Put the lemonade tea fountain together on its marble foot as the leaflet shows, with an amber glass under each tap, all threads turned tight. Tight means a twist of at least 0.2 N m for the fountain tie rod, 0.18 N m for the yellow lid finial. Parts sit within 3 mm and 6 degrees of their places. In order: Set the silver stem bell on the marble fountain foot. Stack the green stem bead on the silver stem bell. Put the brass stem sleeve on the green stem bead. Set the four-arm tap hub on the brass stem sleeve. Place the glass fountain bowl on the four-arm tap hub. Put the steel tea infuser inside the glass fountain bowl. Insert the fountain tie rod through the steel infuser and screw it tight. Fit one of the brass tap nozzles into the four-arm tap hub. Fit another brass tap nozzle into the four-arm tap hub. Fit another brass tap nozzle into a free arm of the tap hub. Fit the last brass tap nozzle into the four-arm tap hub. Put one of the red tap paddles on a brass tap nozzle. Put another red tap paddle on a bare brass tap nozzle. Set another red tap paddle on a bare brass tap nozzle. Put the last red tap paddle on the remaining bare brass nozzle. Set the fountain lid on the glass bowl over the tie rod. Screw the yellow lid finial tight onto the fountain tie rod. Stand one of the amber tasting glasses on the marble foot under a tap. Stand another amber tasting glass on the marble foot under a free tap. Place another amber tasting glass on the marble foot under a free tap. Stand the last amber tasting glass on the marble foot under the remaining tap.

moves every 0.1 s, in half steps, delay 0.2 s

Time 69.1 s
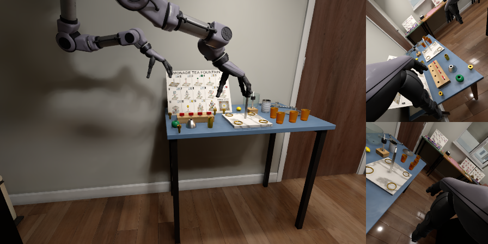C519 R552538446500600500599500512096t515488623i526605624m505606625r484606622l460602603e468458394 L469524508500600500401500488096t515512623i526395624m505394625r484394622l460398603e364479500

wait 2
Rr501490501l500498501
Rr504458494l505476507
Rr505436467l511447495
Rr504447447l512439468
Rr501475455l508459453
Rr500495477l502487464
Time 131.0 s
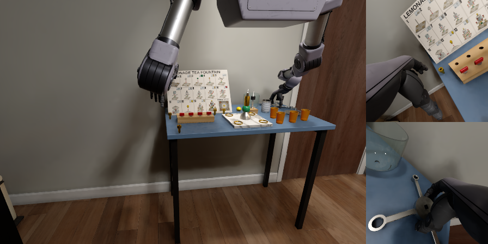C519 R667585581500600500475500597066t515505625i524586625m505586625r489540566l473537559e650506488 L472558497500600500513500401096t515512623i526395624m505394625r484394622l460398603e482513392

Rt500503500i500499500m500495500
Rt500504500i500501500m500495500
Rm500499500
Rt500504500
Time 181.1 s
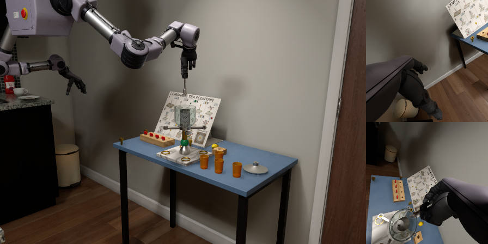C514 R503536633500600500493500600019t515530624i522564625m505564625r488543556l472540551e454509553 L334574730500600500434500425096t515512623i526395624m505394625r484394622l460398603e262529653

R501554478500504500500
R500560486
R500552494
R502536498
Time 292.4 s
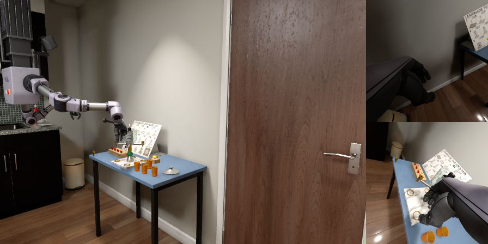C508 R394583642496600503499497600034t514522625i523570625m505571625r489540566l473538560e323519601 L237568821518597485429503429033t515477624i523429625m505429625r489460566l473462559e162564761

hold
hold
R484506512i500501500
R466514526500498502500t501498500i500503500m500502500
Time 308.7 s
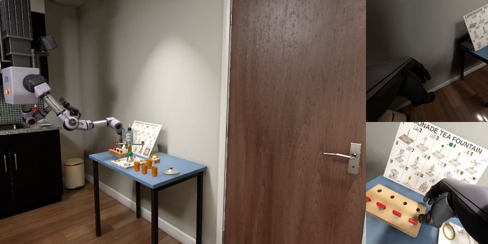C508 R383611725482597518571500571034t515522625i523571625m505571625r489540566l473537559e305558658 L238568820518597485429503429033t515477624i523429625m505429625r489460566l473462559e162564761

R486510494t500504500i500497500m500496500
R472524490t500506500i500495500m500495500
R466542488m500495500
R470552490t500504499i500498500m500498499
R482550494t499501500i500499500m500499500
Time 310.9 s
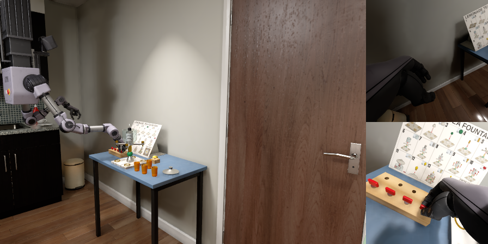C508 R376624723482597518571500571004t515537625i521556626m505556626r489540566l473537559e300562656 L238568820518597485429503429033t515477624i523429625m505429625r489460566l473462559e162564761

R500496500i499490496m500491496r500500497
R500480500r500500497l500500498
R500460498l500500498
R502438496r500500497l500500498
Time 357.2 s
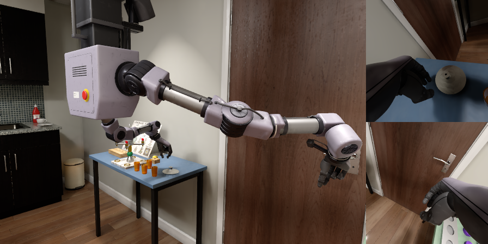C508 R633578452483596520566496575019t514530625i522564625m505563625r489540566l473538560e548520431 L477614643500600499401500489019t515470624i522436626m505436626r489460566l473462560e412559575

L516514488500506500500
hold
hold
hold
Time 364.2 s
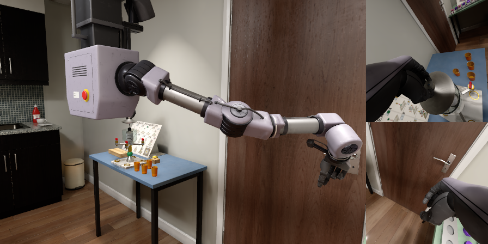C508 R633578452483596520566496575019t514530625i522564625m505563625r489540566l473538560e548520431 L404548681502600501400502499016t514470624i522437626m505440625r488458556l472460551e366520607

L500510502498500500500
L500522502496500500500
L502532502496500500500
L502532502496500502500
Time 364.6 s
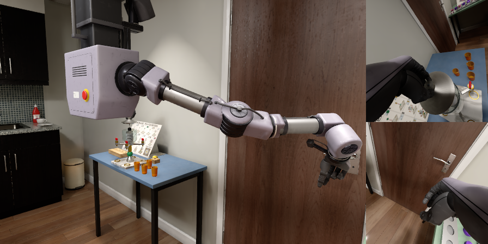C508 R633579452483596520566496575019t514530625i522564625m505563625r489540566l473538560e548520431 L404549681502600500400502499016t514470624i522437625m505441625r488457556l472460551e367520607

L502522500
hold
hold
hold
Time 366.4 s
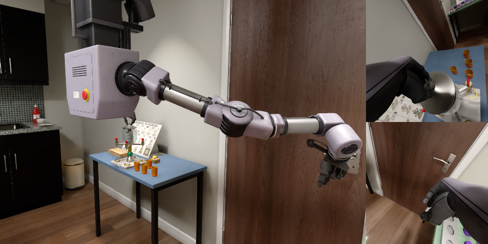C508 R633578452483596520566496575019t514530625i522564625m505563625r489540566l473538560e548520431 L405560681501600497400501499016t514470624i522437625m505440625r488457556l472460551e370524607

L500510500
L500512502
L500510502
L500504500
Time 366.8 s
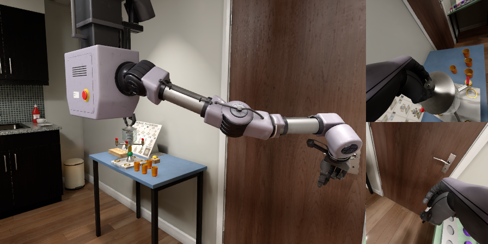C508 R633578452483596520566496575019t514530625i522564625m505563625r489540566l473538560e548520431 L405562681501600497400501499016t514470624i522437625m505440625r488457556l472460551e370524607

L500500500
hold
hold
hold
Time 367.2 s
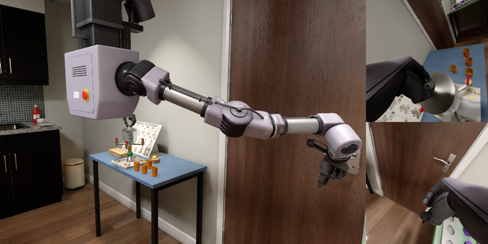C508 R633579452483596520566496575019t514530625i522564625m505563625r489540566l473538560e548520431 L405563682501600497400501499016t515470624i522438625m505441625r488457556l472460551e370524607

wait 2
L498500502t502484496i499510497m500506498
Lt500495499i500503499m500502499
Lt500501500i500499500m500499500
L500500500
L500500500t500501500m500499500
Lt500501500i500499500m500499500
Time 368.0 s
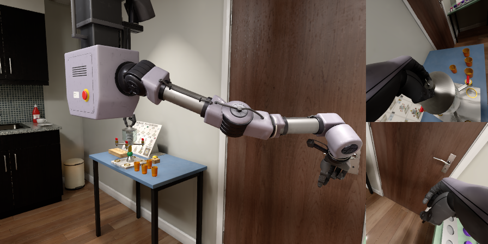C508 R633578452483596520566496575019t514530625i522564625m505563625r489540566l473538560e548520431 L405563682501600497400501499018t515471625i522436626m505440625r488457556l472460551e370524607

Lt500503500i500497500m500496500
L500498502t500507500i501493500m500491500r500501503l500501503
L500490508t500509500i501491500m500489500r500502506l500501504
L500478516500498498500t500510500i501490500m500488500r500503507l500501504
L500466522498492498500i501492500m500490500r500502506l500501504
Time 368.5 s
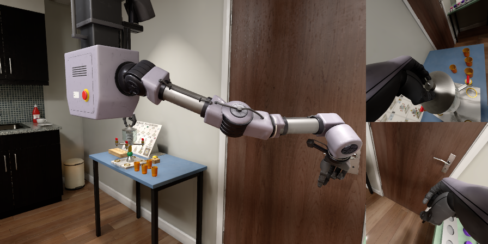C508 R633579452483596520566496575019t514530625i522564625m505563625r489540566l473538560e548520431 L404562682501600497400501499033t515478625i523429626m505431625r488458559l472460553e371524607

L498460522498486498500m500494500r500501504l500501504
L500460514498478498500r500500503l500501504
L498464504500470498500l500501503
L498470496498464496500
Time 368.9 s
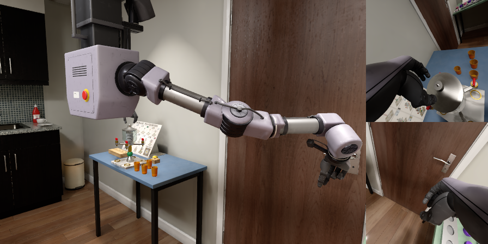C508 R633578452483596520566496575019t514530625i522564625m505563625r489540566l473538560e548520431 L404556686503600496400503492047t515484625i523422626m505422625r489460565l473461557e374520610

L498472492498462496500
L500472492498462496500
L500472492498462496500
L500472492498462494500
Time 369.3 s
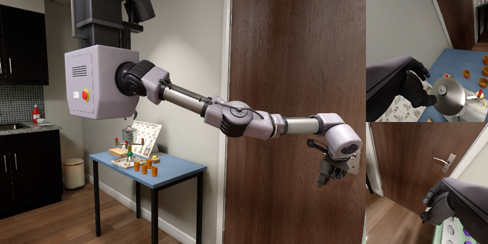C508 R633578452483596520566496575019t514530625i522564625m505563625r489540566l473538560e548520431 L404549685506600497406504466048t515485625i523421626m505422625r489460566l473462560e363522606

L500472492498462494500
L498472492498464494500
L498472492498464496500
L500472492498464496500
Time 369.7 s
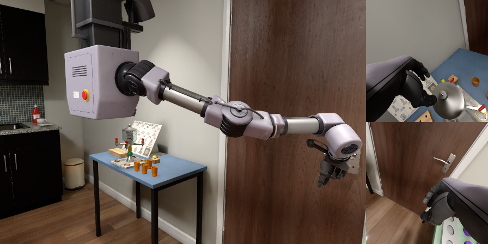C508 R633579452483596520566496575019t514530625i522564625m505563625r489540566l473538560e548520431 L404543684510599497419506442048t515485625i523421626m505422625r489460566l473462560e351520601

L500476492498468496500
L500484494498476496500
L500490496498486498500
L502494498500494498500
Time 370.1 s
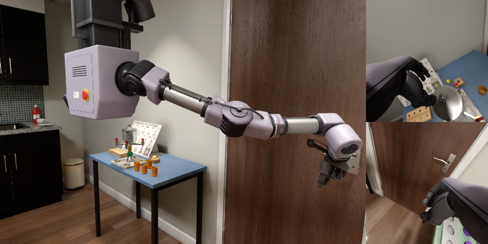C508 R633578452483596520566496575019t514530625i522564625m505563625r489540566l473538560e548520431 L404538682513599499435507424048t515485625i523421626m505422625r489460566l473462560e341513597

hold
hold
hold
B501500500
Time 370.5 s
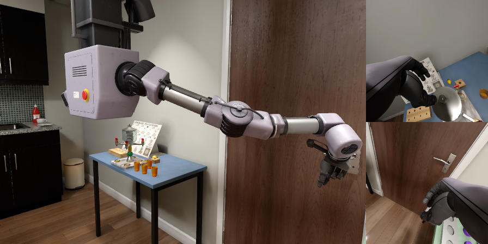C508 R633578452483596520566496575019t514530625i522564625m505563625r489540566l473538560e548520431 L405537682514599499439508421048t515485625i523421626m505422625r489460566l473462560e339511597

B507502500
B520506500
B534510499
L502496506 B546514499
B554516499
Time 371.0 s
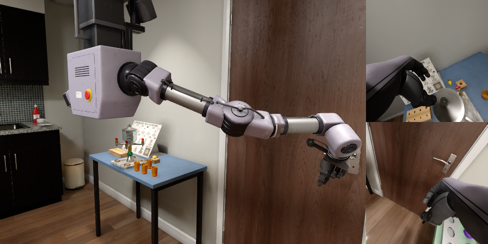C508 R636579458483596521566496575019t514530625i522564625m505563625r489540566l473538560e551520438 L408537688514599499439508421048t515485625i523421626m505422625r489460566l473462560e342511604

B560518499
B559517499
B554516499
B546513500
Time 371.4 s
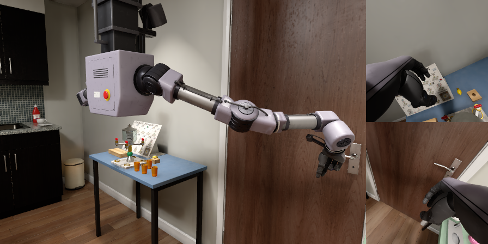C508 R646578477483596521567496574019t514530625i522564625m505563625r489540566l473538560e559520454 L418537708514599499438508422048t515485625i523421626m505422625r489460566l473462560e351511620

B535510500
B522507500
hold
hold
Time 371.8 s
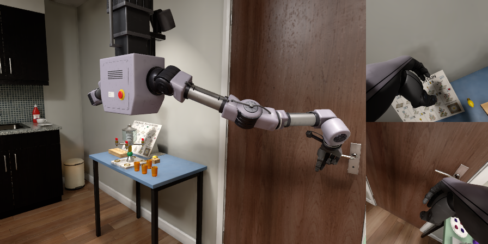C508 R655578494483596521567496574019t514530625i522564625m505563625r489540566l473538560e569520472 L427537725514599499438508422048t515485625i523421626m505422625r489460566l473462560e360511639

hold
hold
hold
hold
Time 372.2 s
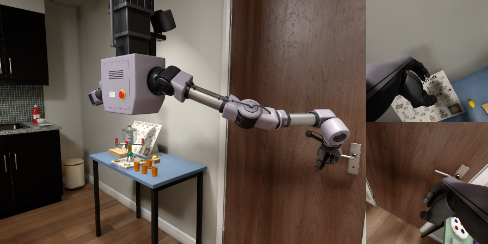C508 R654578494483596520567496574019t514530625i522564625m505563625r489540566l473538560e569520474 L427537725514599499438508422048t515485625i523421626m505422625r489460566l473462560e361511641

hold
L504514496500494500500
L508530492500486498500
L512552486502476498500
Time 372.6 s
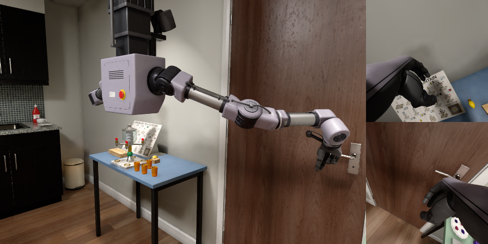C508 R654578494483596521567496574019t514530625i522564625m505563625r489540566l473538560e569520474 L427537725514599499439508421048t515485625i523421626m505422625r489460566l473462560e361511641

L516568482502468496500
L520578478502464496500
L522580478502462494500
L522582478502462494500
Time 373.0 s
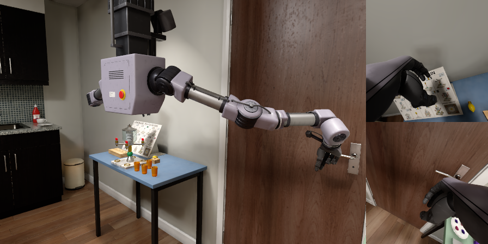C508 R654579494483596521567496574019t514530625i522564625m505563625r489540566l473538560e569520474 L430549723516599503454510411048t515485625i523421626m505422625r489460566l473462560e358513638

L520580478502464496500
L520580478502462496500
L522580478502462496500
L520580480502462498500
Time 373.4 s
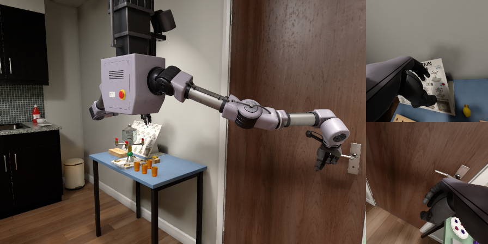C508 R654579494483596520567496574019t514530625i522564625m505563625r489540566l473538560e569520474 L434566718518598508480512403048t515485625i523421626m505422625r489460566l473462560e365534630

L520582478502462498500
L522580478504462498500
L522582478504462498500
L522582478504462498500
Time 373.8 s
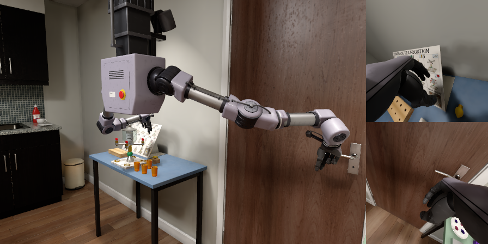C508 R654578494483596520567496574019t514530625i522564625m505563625r489540566l473538560e569520474 L438582714517597514508513401048t515485625i523421626m505422625r489460566l473462560e381555619

L520578478504462498500
L520580478504462498500
L522580480504462498500
L522578480504464498500
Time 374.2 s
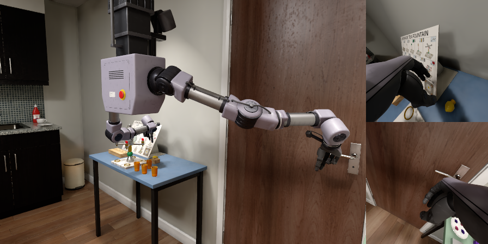C508 R654579494483596520567496574019t514530625i522564625m505563625r489540566l473538560e569520474 L442599709514597521535515408048t515485625i523421626m505422625r489460566l473462560e398566608

L520572482504466500500
L514556484502474500500
L510534490502484498500
L502516496
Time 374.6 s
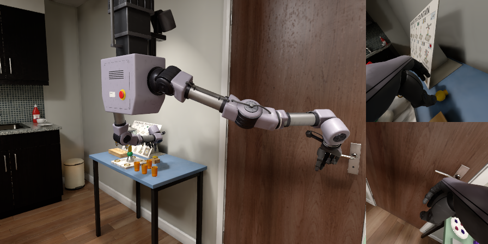C508 R654579494483596520567496574019t514530625i522564625m505563625r489540566l473538560e569520474 L447615705509596527557517420048t515485625i523421626m505422625r489460566l473462560e412569603

L500506500500498500500
hold
hold
hold
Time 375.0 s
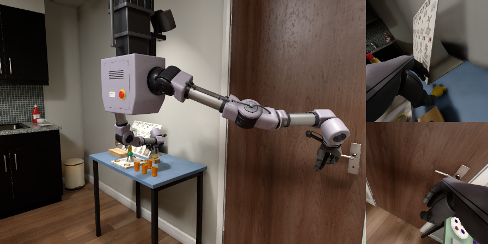C508 R654579494483596521567496574019t514530625i522564625m505563625r489540566l473538560e569520474 L447618704509596528561517423048t515485625i523421626m505422625r489460566l473462560e416570602

hold
hold
L502514508500498500500
L504532518
L504546522500496500500
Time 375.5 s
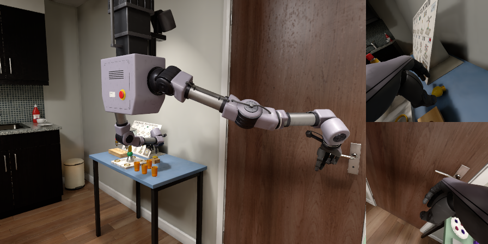C508 R654578494483596521567496574019t514530625i522564625m505563625r489540566l473538560e569520474 L447618705508596527561517423048t515485625i523421626m505422625r489460566l473462560e416570602

L504552518
L502550508
L502542502
L500522500
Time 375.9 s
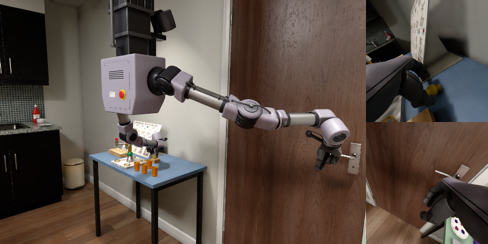C508 R654578494483596521567496574019t514530625i522564625m505563625r489540566l473538560e569520474 L448628709508596528563517424048t515485625i523421626m505422625r489460566l473462560e421568606

L500508500
hold
hold
Lt500497500i500502500m500502500
Lt500494500i499506500m500505500
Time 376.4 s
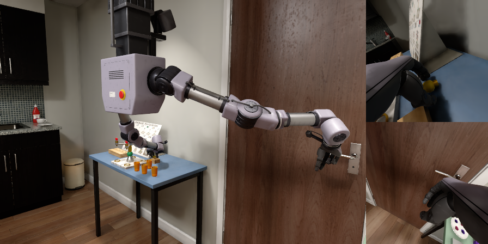C508 R654579494483596521567496574019t514530625i522564625m505563625r489540566l473538560e569520474 L448632709508596528563517424048t515485625i523421626m505422625r489460566l473462560e423567608

hold
Lt500495500i499506500m500505500
Lt500495500i499506500m500505500
Lt500495500i499506500m500505500
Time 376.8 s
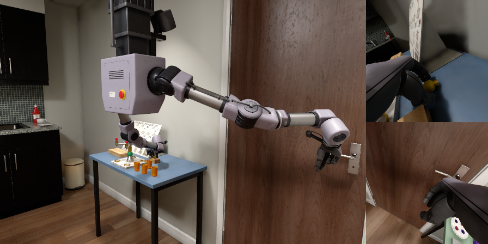C508 R654578494483596521567496574019t514530625i522564625m505563625r489540566l473538560e569520474 L448632709508596528563517424038t515480625i523427626m505426625r489460566l473462560e423567608

Lt500495500i499506500m500505500
Lt500495500i499507500m500505500
Lt500499500i500502500m500505500
Li500501499m500505500
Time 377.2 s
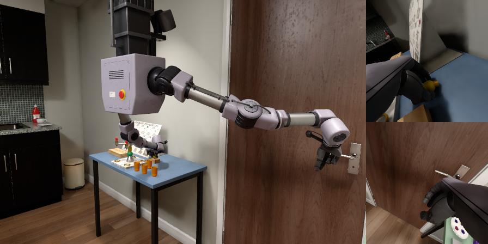C508 R654578494483596521567496574019t514530625i522564625m505563625r489540566l473538560e569520474 L448632709508596528563517424027t515475625i522433626m505433625r489460566l473462560e423567608

Lt501490498i499506498m500503499l500500499
Lt502481495i499510497m500505497r500500497l500500497
L500498500t503474492i499513497m500508496
L500480500m500509496r500500497
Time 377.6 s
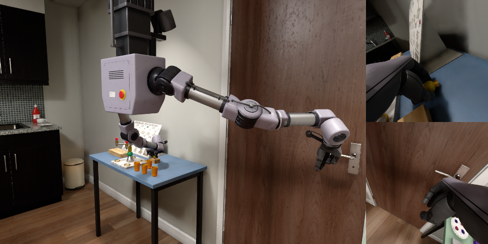C508 R654579494483596521567496574019t514530625i522564625m505563625r489540566l473538560e569520474 L448632709508596528563517424026t515475625i522435625m505435626r489460566l473462559e423567608

L502458500500504500500t503477493i499513496r500500497l500500498
L504442498500514500500i499514496l500500498
L508432496498522502500r500500497l500500498
L510426492496530502500r500500497l500500498
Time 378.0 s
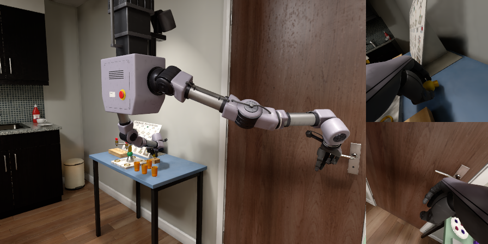C508 R654578494483596521567496574019t514530625i522564625m505563625r489540566l473538560e569520474 L449625708509596527560517422024t514473624i522435626m505434625r489460561l473462556e419568606

L512424492494536502500
L512420490494540502500r500499497l500499498
L512418492496540502500
L514420492494540502500
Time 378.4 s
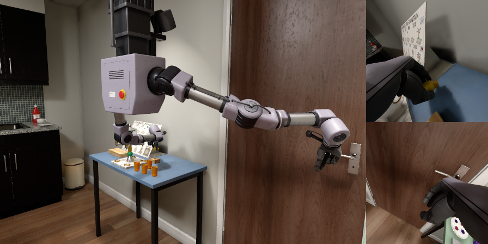C508 R654578494483596521567496574019t514530625i522564625m505563625r489540566l473538560e569520474 L451609706513597521539515409024t514473624i522435626m505434625r488460558l473462554e411569603

L514420492494538502500r500499499l500499498
L514420492494538502500
L514420490494540500500
L512422492494540500500
